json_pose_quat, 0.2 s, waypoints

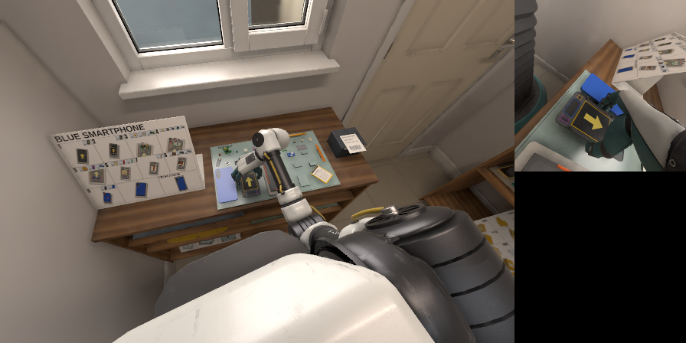R 430 -153 39, 0 0 -100, 17 99 0, 69, tips 15 5 124, 24 89 125, 6 89 125, -10 42 57, -22 42 51. Base. Camera 65 -31 708, 49 -21 -85, -39 -92 1
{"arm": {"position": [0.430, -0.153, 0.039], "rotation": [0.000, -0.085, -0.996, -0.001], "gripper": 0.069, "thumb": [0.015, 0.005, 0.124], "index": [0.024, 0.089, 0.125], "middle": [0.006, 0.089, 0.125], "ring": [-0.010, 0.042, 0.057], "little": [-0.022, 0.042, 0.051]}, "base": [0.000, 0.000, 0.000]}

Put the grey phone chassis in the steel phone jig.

{"arm": {"position": [0.429, -0.162, 0.050], "gripper": 0.054, "thumb": [0.015, 0.018, 0.124], "index": [0.023, 0.083, 0.125], "middle": [0.006, 0.082, 0.125], "ring": [-0.010, 0.042, 0.056], "little": [-0.021, 0.041, 0.052]}}
